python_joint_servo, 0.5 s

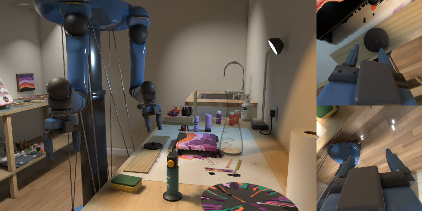R joints 45 9 104 0 -113 -45, 363 -499 132, 0 0 -100, 1 -100 0, 94. L joints -37 -18 124 -6 -93 20, 322 64 95, 24 -5 -97, -27 -96 -2, 60. Torso joints 757. Base. Camera 1138 -967 426, -60 78 -15, 79 61 -1
right.servo_j([0.787, 0.155, 1.811, 0.003, -1.964, -0.791])
right.gripper.move(0.094)
left.servo_j([-0.642, -0.322, 2.159, -0.104, -1.618, 0.351])
left.gripper.move(0.060)
torso.move(0.757)
base.move(0.000, 0.000, 0.000)

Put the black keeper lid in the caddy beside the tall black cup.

right.servo_j([0.787, 0.156, 1.809, 0.003, -1.964, -0.791])
left.servo_j([-0.693, -0.295, 2.070, -0.090, -1.527, 0.332])
